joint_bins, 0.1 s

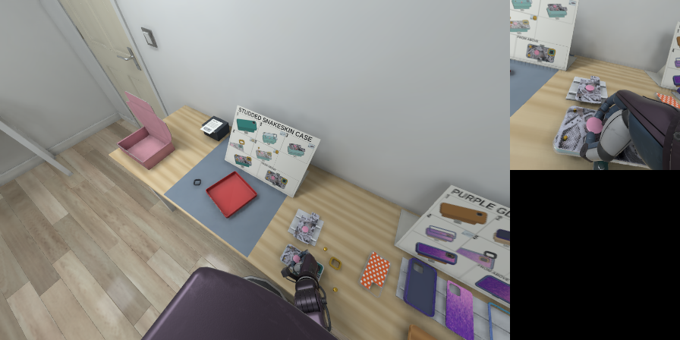R joints -19 15 -35 102 -24 -37 76, 308 -9 42, 12 45 -88, 97 -26 0, 13, tips 14 19 90, 15 53 91, 6 37 59, -9 34 53, -18 33 48. Torso joints 858. Base. Camera 111 39 771, 49 34 -80, 56 -83 0

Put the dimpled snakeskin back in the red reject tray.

128 128 128 128 128 128 128 0 128 129 128 128 128 128 128 128 128 128 128 127 128 128 128 128 128 128 128
